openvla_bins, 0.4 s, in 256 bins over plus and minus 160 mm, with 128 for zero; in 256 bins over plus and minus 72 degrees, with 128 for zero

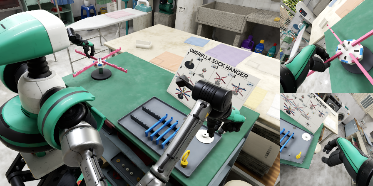R 228 116 583, 0 80 61, 82 -35 46, 17, tips 15 31 125, 24 63 126, 6 63 126, -10 40 66, -21 39 60. L -345 -255 1333, -4 74 68, -55 55 -63, 3, tips 16 -38 124, 24 -56 125, 6 -56 125, -10 -43 56, -22 -42 51. Base. Camera 1578, 0 -80 -61

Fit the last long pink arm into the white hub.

128 128 128 128 128 128 47 128 128 128 128 128 128 128 128 128 128 128 128 128 128 128 128 128 129 128 128 128 0 127 133 130 129 126 128 129 126 129 128 128 128 128 128 128 128 128 128
